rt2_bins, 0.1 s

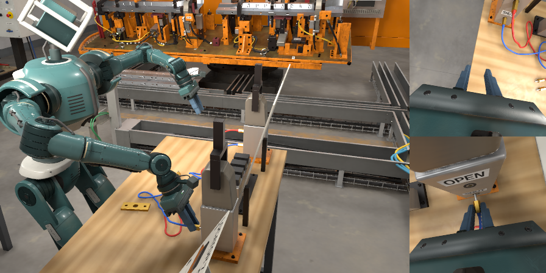R 623 -278 55, 47 0 -89, 0 -100 1, 15. L 439 351 155, 45 1 -89, 0 -100 -1, 32. Base. Camera 922 -1084 739, -28 86 -43, 95 30 -2

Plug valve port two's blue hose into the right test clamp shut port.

0 130 128 128 128 128 128 255 128 128 128 128 128 128 181 128 128 128
